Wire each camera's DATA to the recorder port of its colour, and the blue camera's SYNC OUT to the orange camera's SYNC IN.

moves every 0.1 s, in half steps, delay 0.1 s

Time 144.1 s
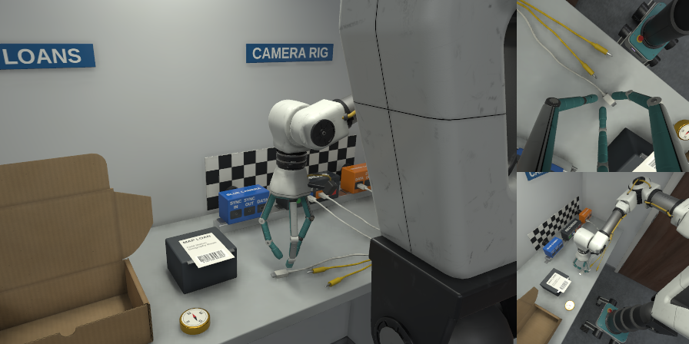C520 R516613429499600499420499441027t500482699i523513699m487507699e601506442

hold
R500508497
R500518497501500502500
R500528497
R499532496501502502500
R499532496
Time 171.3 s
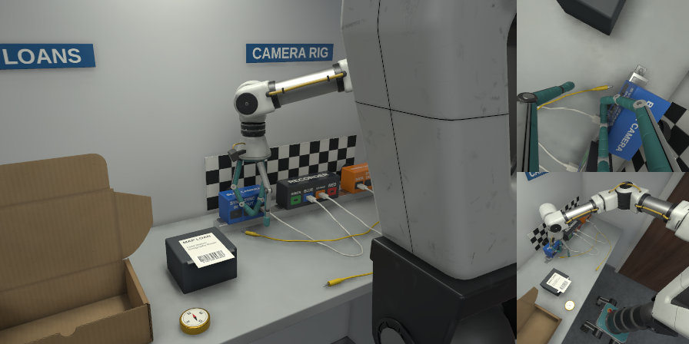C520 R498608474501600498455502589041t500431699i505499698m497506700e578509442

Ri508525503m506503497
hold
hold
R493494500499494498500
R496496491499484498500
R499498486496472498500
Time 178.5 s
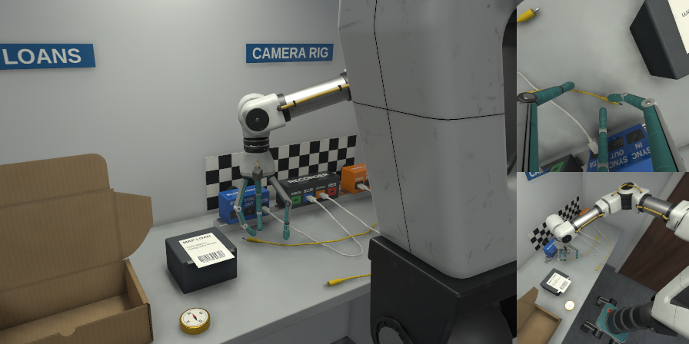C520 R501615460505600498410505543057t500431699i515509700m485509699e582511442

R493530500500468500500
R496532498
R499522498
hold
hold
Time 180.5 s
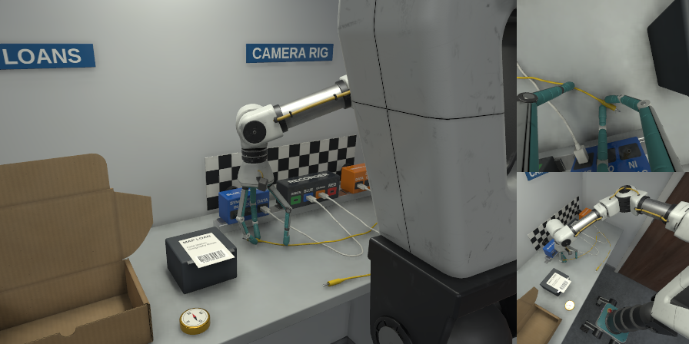C520 R501620461505600498405505530048t500431699i509505701m490504700e580513441

Ri490495497m511496498
Ri487495496m515496497
Ri484495494m518496495
Ri481496493m520497493
Ri478497491m522498491
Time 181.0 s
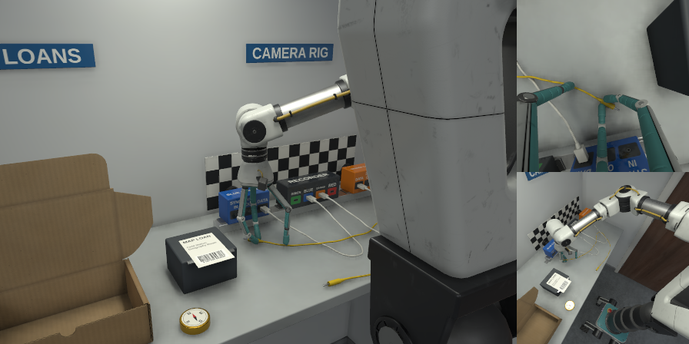C520 R501620461505600498405505530045t500431699i509502700m492502701e580513441

hold
hold
hold
R500488497502512499500
R500478497502524499500
R499468498500538500500
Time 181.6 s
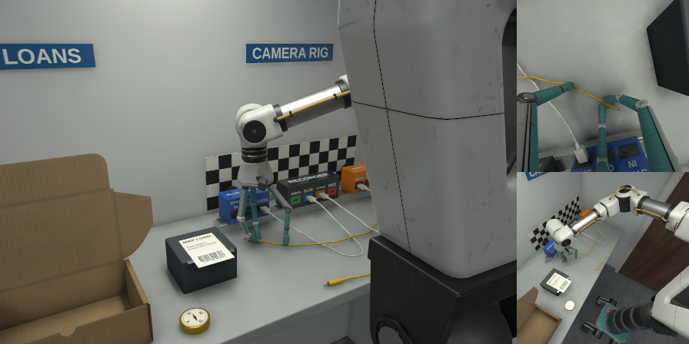C520 R501619461505600498406505533044t500431699i508502700m492502700e580513441

R500466500500544500500
R503466500500548500500e511486504
R504466502500550500500e511484504
R504466502500550500500
R507468502500550500500
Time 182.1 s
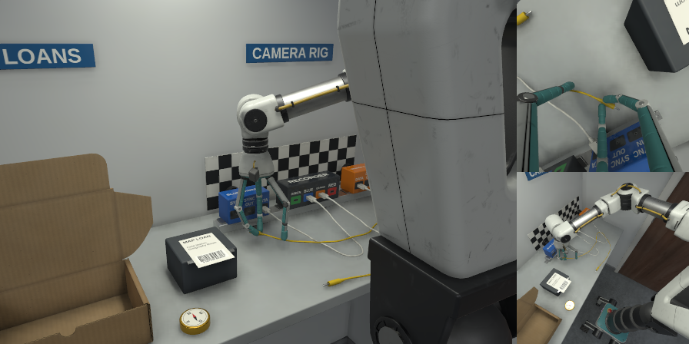C520 R501613461504600497420505560044t500431699i508502700m492503700e583510442

R509468506500550500500
R511472512500548500500
R505476524500544500500
R497484532500534500500
R489494536500522500500
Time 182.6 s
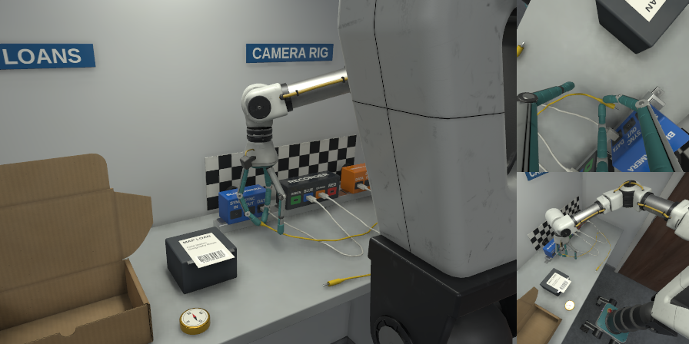C520 R503608464503600496443505582044t500431699i508502700m492503700e585509442

R485502531
R488504521
hold
hold
hold
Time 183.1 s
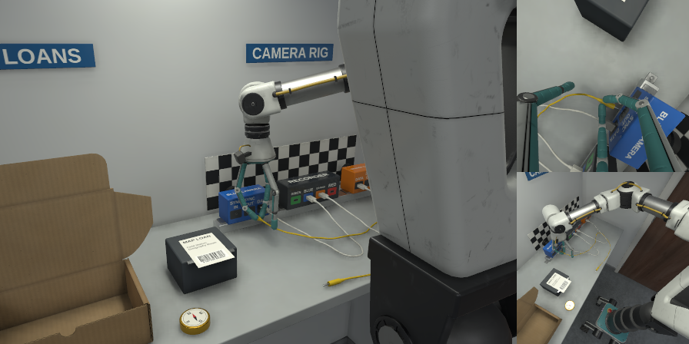C520 R501608469503600495449505586044t500431699i508502700m492503700e582509442

hold
R497498500507508502500
R495496504508514504500
R495496504508514504500
hold
hold
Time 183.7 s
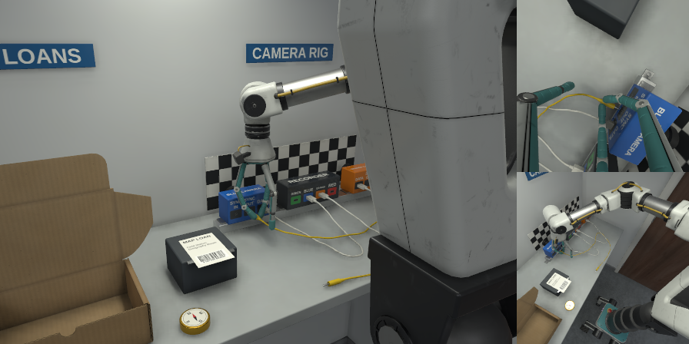C520 R500608470501600499454501589044t500431699i508502700m492503700e583510442

hold
R500498497
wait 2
R500498500
hold
R498498504
R495498504
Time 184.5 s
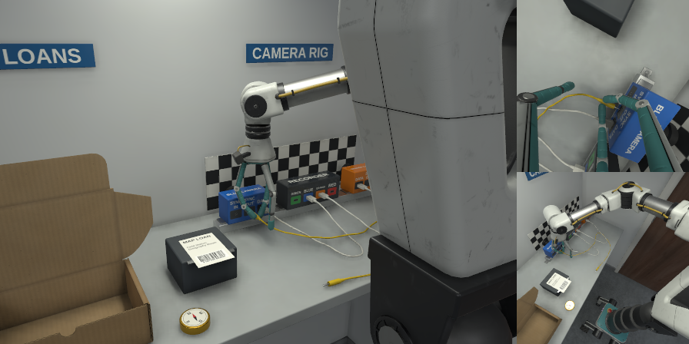C520 R500608471500600499455501589044t500431699i508502700m492503700e583510442

R495498506
R495496504
R497496502e491496502
Re496494501
hold
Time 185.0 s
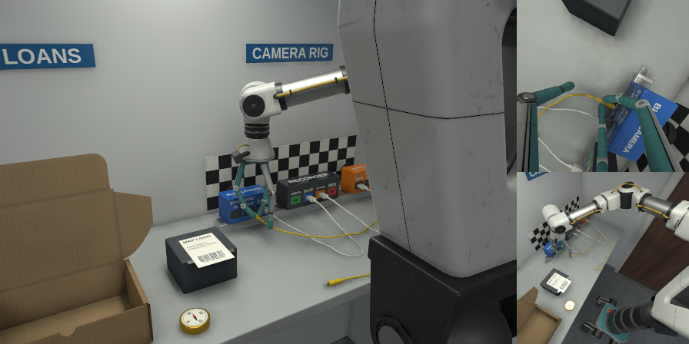C520 R500608472501600499455501589044t500431699i508502700m492503700e582509442

hold
hold
R497498500
R494498499
R493496500
R494496502
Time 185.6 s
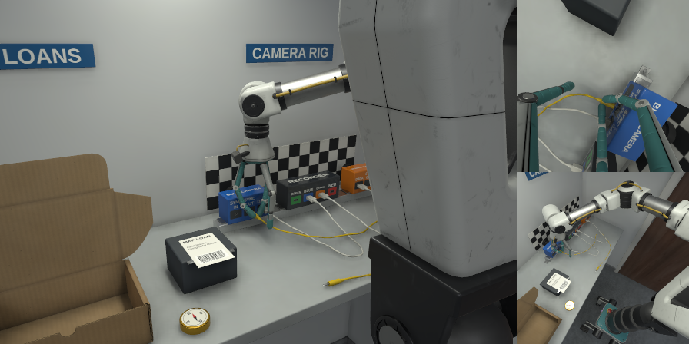C520 R499608472501600499455501589044t500431699i508501699m492502700e582509442

R495496504
R495496504
R495496504
hold
hold
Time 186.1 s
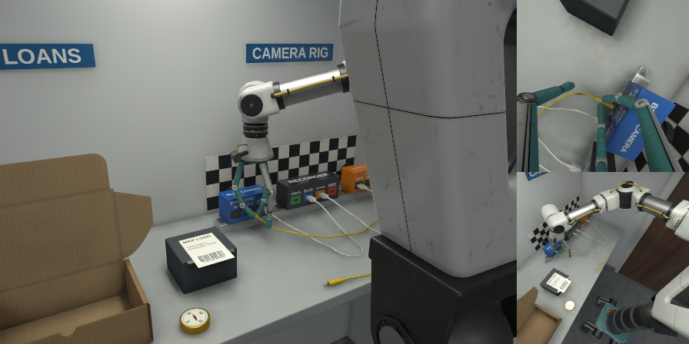C520 R499608473501600499455501589044t500431699i508500699m492500700e581509442

hold
hold
hold
R497494502
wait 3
R496494501
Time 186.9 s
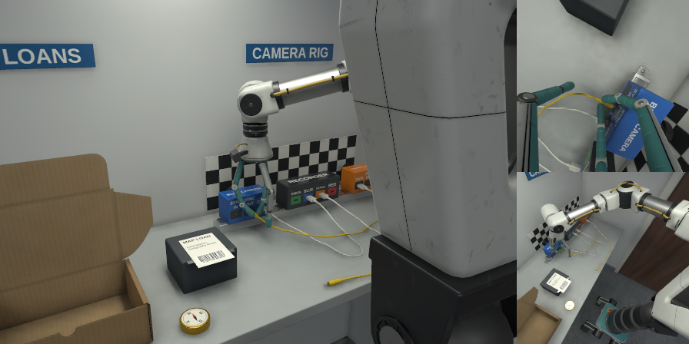C520 R499608473501600499455501589044t500431699i508499699m492500700e581509442

hold
R496494501
hold
hold
hold
